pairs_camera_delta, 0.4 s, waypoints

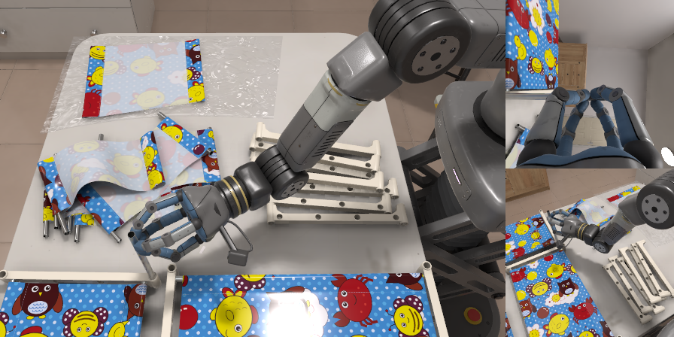R -154 102 616, -86 42 -27, -35 -89 -28, 7, tips 0 -9 120, 10 0 121, 0 11 121, -11 0 121. Camera 735, 1 -58 -82

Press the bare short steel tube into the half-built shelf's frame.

position x=+0 y=+8 z=+15 rotation rx=+0.5 ry=+0.5 rz=-0.3 grip=-7 thumb thumb_x=+0 thumb_y=+22 thumb_z=-15 index index_x=-37 index_y=+2 index_z=-39 middle middle_x=-1 middle_y=-38 middle_z=-39 ring ring_x=+38 ring_y=+2 ring_z=-40
